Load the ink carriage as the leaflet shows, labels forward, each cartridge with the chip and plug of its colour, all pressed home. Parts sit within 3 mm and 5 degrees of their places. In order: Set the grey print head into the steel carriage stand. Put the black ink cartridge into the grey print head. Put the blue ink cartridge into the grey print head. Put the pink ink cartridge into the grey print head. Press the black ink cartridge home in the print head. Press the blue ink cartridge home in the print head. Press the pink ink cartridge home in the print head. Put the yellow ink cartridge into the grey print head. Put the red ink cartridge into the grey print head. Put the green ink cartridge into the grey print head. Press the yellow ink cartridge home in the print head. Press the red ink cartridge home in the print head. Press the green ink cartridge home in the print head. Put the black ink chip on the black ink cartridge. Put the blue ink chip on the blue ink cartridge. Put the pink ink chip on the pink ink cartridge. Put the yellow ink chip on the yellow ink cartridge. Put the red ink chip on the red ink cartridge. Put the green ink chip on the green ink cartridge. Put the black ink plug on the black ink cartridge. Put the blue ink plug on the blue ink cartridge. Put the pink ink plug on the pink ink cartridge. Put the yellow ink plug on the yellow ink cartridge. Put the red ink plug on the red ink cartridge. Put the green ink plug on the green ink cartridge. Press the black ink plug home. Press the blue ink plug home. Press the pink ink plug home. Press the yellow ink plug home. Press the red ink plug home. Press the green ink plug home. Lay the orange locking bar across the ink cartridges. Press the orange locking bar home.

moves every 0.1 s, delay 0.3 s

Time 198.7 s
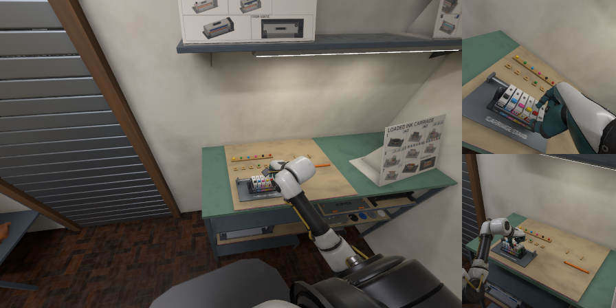C544 R551645360496600504490496599014t515526624i515567625m507543574r490540566l478540559e584628265

R488495552498499498500l500499500
R485507563498498498500
R484517565498498498500
R487531557499499498500
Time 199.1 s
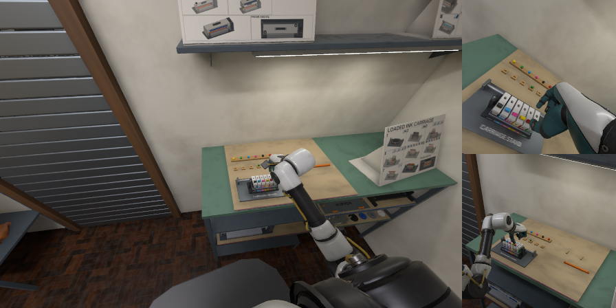C544 R549639369497600503490496599014t515526624i515567625m507543574r490540566l479540559e573629280

R490542544499499498500
R495537523
R498521508
R500507500
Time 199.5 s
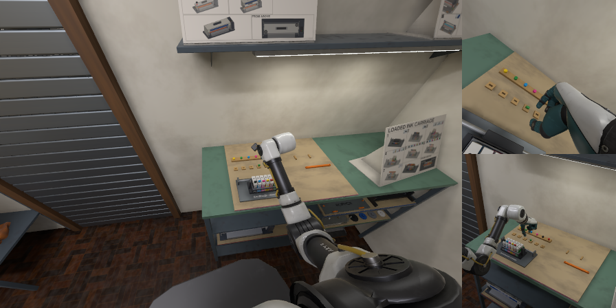C544 R544649393499600499487501599014t515526624i515567625m507543574r490540566l479539559e555625295

hold
R500499499
hold
R499499499t500503500i500498500
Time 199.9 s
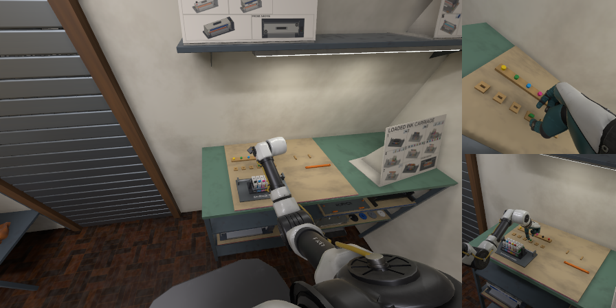C544 R543657398500600499487501599014t515526624i515567625m507543574r490540566l479539559e553625296

R499504498t500505500i500497500
R499510498501499500500
R500511498t500504500i500497500
R500507499500499500500t499504500i500497500
